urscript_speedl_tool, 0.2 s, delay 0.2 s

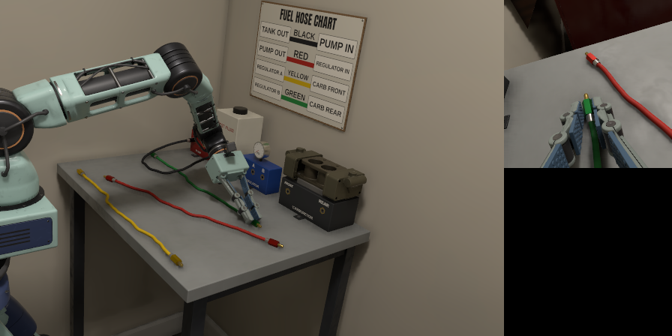R 68 557 1180, 51 58 -63, -78 1 -62, 15. Base. Camera 580, 4 34 94, 99 -12 0

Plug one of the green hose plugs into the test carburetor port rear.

speedl(in_tool([0.101, 0.000, -0.029, 0.10, 0.00, -0.08]), a=5)
rq_move(255)
set_base([0.000, 0.000, 0.00])
